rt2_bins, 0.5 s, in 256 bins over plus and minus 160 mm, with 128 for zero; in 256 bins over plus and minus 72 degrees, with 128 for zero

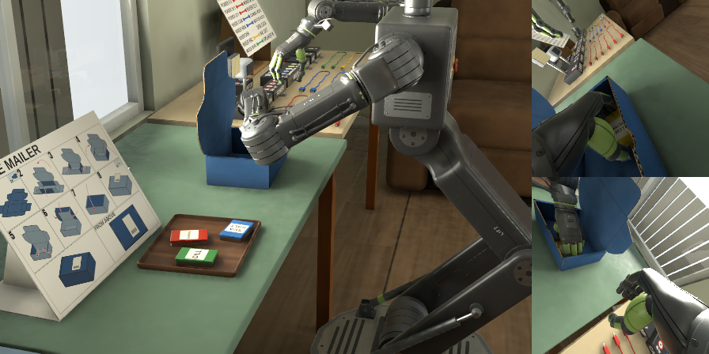R 414 -310 185, -1 -1 -100, 82 57 -1, 40, tips 15 19 124, 21 74 125, 4 74 125, -12 75 122, -28 77 109. L 405 -53 20, 0 0 -100, -8 100 0, 74, tips 15 -2 125, 21 -91 126, 5 -92 125, -12 -93 121, -27 -86 110. Base. Camera -142 1770 727, 27 -89 -37, -96 -29 -1

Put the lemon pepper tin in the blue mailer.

0 128 128 128 128 128 128 148 128 128 128 128 128 128 128 128 128 128 128 128 128 128 128 128 128 128 128 128 128 37 127 157 130 128 111 128 128 117 129 127 121 128 129 126 128 128 128 128
